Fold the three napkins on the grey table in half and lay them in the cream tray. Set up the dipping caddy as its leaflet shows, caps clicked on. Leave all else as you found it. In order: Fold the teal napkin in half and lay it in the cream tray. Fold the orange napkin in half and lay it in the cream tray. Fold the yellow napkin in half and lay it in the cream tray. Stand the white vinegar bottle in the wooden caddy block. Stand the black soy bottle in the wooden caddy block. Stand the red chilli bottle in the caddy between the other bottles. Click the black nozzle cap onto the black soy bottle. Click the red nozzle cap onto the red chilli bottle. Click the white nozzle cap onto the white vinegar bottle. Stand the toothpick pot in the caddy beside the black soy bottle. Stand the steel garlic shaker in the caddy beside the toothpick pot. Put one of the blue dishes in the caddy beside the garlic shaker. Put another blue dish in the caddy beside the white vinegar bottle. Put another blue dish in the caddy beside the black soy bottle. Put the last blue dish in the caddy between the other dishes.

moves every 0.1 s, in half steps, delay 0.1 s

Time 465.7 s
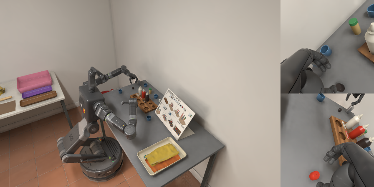C536 R473804595500600500500500600049t515515624i523579626m506579625r490540566l478539559e472776496 L471798717500600499406500466039t515479624i524425625m506424624r490460565l479461559e377783718

R498538498t500507500i500496500m500496500r500500499l500500499 L490574510t500501500
R500538500500500500500t500499501i500499501m500499501r500500501l500500501 L495564505t500498500i500501500m500501500l500500499
R500540500t500504500i500498500m500498500r500500499 L498548500t500493500i500503500m500503500r500500498l500500498
R498534500t500497500r500500501 L498530500t500498500i500501500m500501500r499500500l500500499
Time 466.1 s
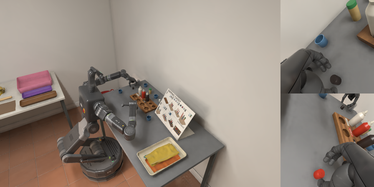C536 R473812595500600500500500600039t515521624i523575626m506576625r490540566l479539559e471777495 L469813721500600500406500466043t515482624i524424625m506424625r490460566l479461560e371788717

R498524500 L498516500t500502500r500500501
R498514500 L498508500r500500501l500500501
hold
hold
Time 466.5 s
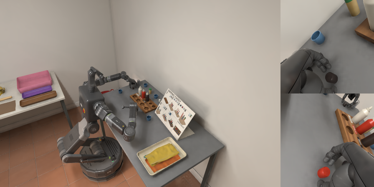C536 R473818595500600500500500600041t515518624i523575625m506575625r490540566l479539560e470779494 L469818721500600500406500466042t515482624i524425625m506425625r490460566l478461559e370791717

hold
hold
hold
L499496496
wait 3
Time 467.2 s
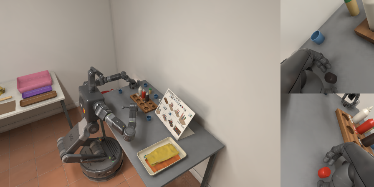C536 R473818595500600500500500600041t515518624i523575625m506575625r490540566l479539560e470779494 L469818721500600500406500466042t515482624i524425625m506425625r490460566l478461560e370791717

R500498498t500503500i500497500m500498500 L500498500t500497500i500502500m500502500
Rt500505500i500498500r500500499 Lt500495500
Rt501516497i500493499m500493498r500500498l500500498 Lt501484497i499507499m500507498r500500498l501500498
R498498498t500503500i500496500m500496500r500500499l501500500 Lt500497500i500504500m500504500r500499500l501500500
Rt500502500i500496500m500496500r500500501l500500501 Lt500498501i500504501m500504501r500500501
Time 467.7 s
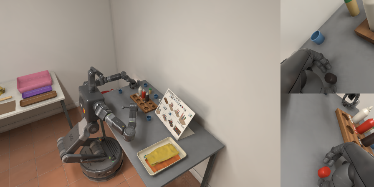C536 R474818595500600500500500600032t515524624i523572625m506572625r490540566l479539559e470779494 L469818721500600500406500466033t515476624i523428625m506428625r490460566l478461559e370791717

Rt499499501i500497500m500498501r500500501l500500501 Lt499501501i501503500m500502501r500500501l500500501
Ri500496500m500496500 Lt500498500i500505500m500504500
Rt500503500i500496500m500496500 Lt500496500i500506500m500505500
Rt500503500i500496500m500496500 Lt500496500
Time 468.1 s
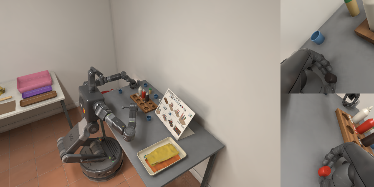C536 R473818595500600500500500600024t515527624i523566625m506567625r490540566l479539560e470779494 L469818721500600500406500466025t515473624i524433625m506432625r490460566l479461559e370791717

Rt500503500i500496500m500496500 Li500505500m500504500
Rt500503500i500496500m500496500 Lt500501500m500505500
Rt500499500i500501500m500496500 Li500501499m500505500
Rt501512497i499495498m500496498r500500499l500500499 Lt500497499i500503499m500501499
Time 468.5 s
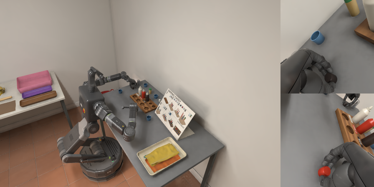C536 R473818595500600500500500600018t515529624i524563625m506563625r490540566l479539560e470779494 L469818721500600500406500466019t515471624i524438626m506438625r490460566l479461559e370791717

Rt503525491i498488496m500490495r500500497l501500497 Lt502481495i499508498m500505497r500500498l500500499
Rt503528490i498487496m500490495 Lt503471490i498514496m499509495r500500497l501500497
Rt502523492i499488496r500500497l501501497 Lt502478492i498512496m499509496r500500497
Ri498487495m499489495r500500497l501500498 L500492500t502477491i497514495m499511495r500500497l501499497
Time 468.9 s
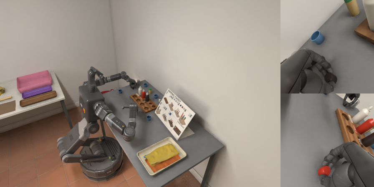C536 R473818595500600500500500600015t516532624i523562625m506562625r490540564l479539557e470779494 L469818721500600500406500466015t515469624i524439626m506439625r490460565l479461558e370791717

Rr500500497l500500498 L500488500t502477491r500500497
Rt502523491i498488496r500500497l500500498 L500476498t502476491i497515494m500512495r500500497l500500498
L498466498t503476491r500500497l500500498
Rt502524491i498487496m500489495r500501497l500501498 L499448496t503475490m500512494l500500498
